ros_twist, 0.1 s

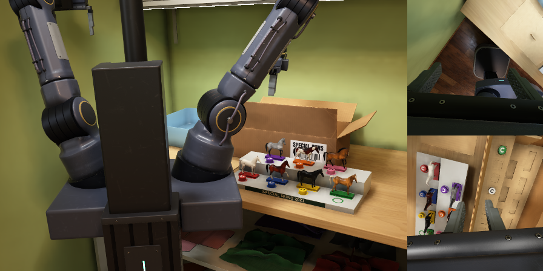R 400 -408 277, 3 9 -99, 95 -31 0, 33. L 457 264 504, 0 0 -100, 0 -100 0, 110. Base. Camera -997 -123 565, 95 -3 -30, -4 -100 -4

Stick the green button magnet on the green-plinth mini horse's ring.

right_twist: {linear: {x: 0.168, y: 0.095, z: -0.015}, angular: {x: -0.01, y: -0.01, z: 1.38}}
right_gripper: {position: 0.033}
left_twist: {linear: {x: 0.000, y: 0.000, z: 0.000}, angular: {x: 0.00, y: 0.00, z: 0.00}}
left_gripper: {position: 0.110}
cmd_vel: {linear: {x: 0.000, y: 0.000}, angular: {z: 0.00}}
